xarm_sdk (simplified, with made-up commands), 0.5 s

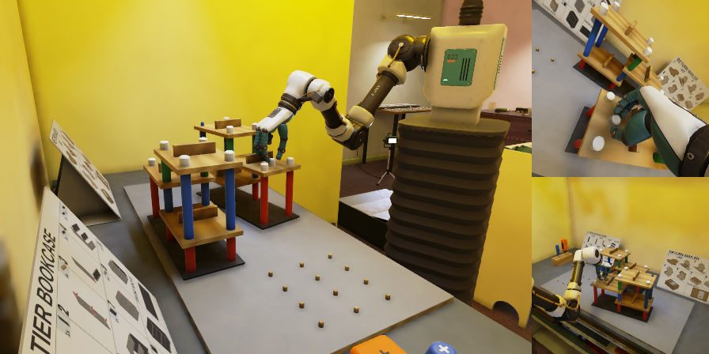R 529 -380 206, 0 0 -100, 90 -43 0, 25, tips 15 26 124, 24 66 126, 6 67 125, -10 40 66, -22 39 59. Base. Camera 1352 179 450, -78 -55 -30, -58 82 1
arm.set_servo_cartesian([529.1, -379.8, 205.9, -179.7, -0.1, 64.3])
arm.set_gripper_position(226)
arm.move_thumb(14.8, 26.0, 124.1)
arm.move_index(24.2, 66.0, 125.7)
arm.move_middle(5.9, 67.1, 125.0)
arm.move_ring(-9.8, 40.0, 66.2)
arm.move_little(-21.5, 38.7, 59.4)
base.move(0.0, 0.0, 0.0)

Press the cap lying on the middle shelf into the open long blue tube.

arm.set_servo_cartesian([529.6, -379.5, 199.5, -179.8, -0.1, 64.3])
arm.set_gripper_position(107)
arm.move_thumb(14.9, 30.6, 124.2)
arm.move_index(23.8, 58.9, 125.5)
arm.move_middle(5.9, 59.4, 125.0)
arm.move_little(-21.3, 38.6, 59.4)
